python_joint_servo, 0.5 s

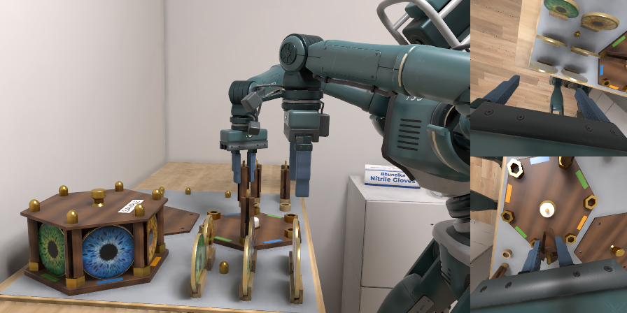R joints 111 22 -111 89 -69 78 -59, 482 -76 133, -1 0 -100, 86 50 -1, 27. L joints 121 65 -104 115 -72 98 -130, 385 288 207, 0 0 -100, 0 -100 0, 110. Torso joints 361. Base. Camera 467 1045 373, 3 -99 -17, -100 -4 1
right.servo_j([1.939, 0.382, -1.937, 1.558, -1.210, 1.369, -1.024])
right.gripper.move(0.027)
left.servo_j([2.111, 1.136, -1.808, 2.011, -1.260, 1.708, -2.272])
left.gripper.move(0.110)
torso.move(0.361)
base.move(0.000, 0.000, 0.000)

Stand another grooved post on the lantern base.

right.servo_j([1.816, -0.027, -1.886, 0.899, -1.174, 1.477, -1.169])
right.gripper.move(0.000)
left.servo_j([2.111, 1.136, -1.807, 2.011, -1.259, 1.707, -2.272])
